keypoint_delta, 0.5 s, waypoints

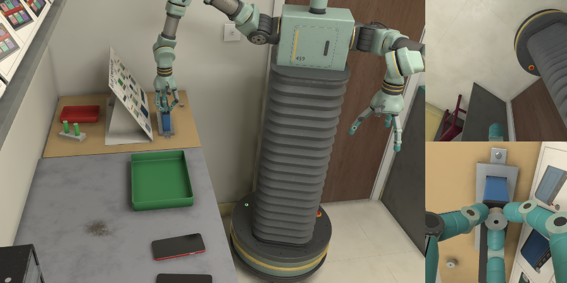R -164 807 1490, 0 100 1, -97 0 24, 17, tips 0 -16 146, 15 8 146, -14 8 147. L 548 671 1106, 0 100 0, -99 0 15, 142, tips 0 82 147, 71 -41 147, -71 -41 147. Base. Camera 929, 2 54 84, 100 -3 0

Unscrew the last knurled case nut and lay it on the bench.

R500489500485499501516500500t500506497i494496497m507495496 L500500500500500500500500500 B500500500
